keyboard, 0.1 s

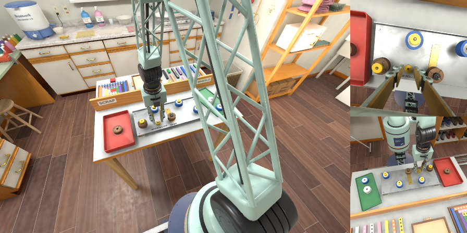R -112 662 543, 0 100 0, 94 0 34, 40. Camera 707, 0 76 65, 100 0 0

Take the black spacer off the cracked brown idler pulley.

> d10 r19 w4
